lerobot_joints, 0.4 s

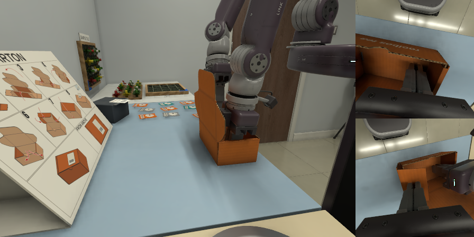R joints -7 16 60 78 46 27 -34, 432 -72 97, 7 34 -94, 1 94 34, 6. L joints -19 62 -1 108 20 7 -1, 438 46 15, 7 -7 -100, 2 100 -7, 6. Torso joints 711. Base. Camera 640 441 258, -16 -93 -34, -99 17 -2
{"right_j1.pos": -6.5, "right_j2.pos": 15.8, "right_j3.pos": 59.9, "right_j4.pos": 77.8, "right_j5.pos": 45.9, "right_j6.pos": 27.4, "right_j7.pos": -33.6, "right_grip.pos": 6, "left_j1.pos": -19.4, "left_j2.pos": 62.1, "left_j3.pos": -1.3, "left_j4.pos": 107.8, "left_j5.pos": 20.2, "left_j6.pos": 6.5, "left_j7.pos": -1.4, "left_grip.pos": 7, "t1.pos": 710.9, "forward.pos": 0.0, "left.pos": 0.0, "turn_left.pos": 0.0}

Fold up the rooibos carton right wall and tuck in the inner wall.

{"right_j1.pos": -13.6, "right_j2.pos": 20.7, "right_j3.pos": 54.3, "right_j4.pos": 79.7, "right_j5.pos": 38.2, "right_j6.pos": 21.9, "right_j7.pos": -20.5, "right_grip.pos": 9, "left_j1.pos": -19.5, "left_j2.pos": 62.9, "left_j3.pos": -0.7, "left_j4.pos": 106.7, "left_j5.pos": 22.2, "left_j6.pos": 6.3, "left_j7.pos": -3.3, "left_grip.pos": 9, "t1.pos": 710.2, "forward.pos": 0.0, "left.pos": 0.1, "turn_left.pos": 0.0}
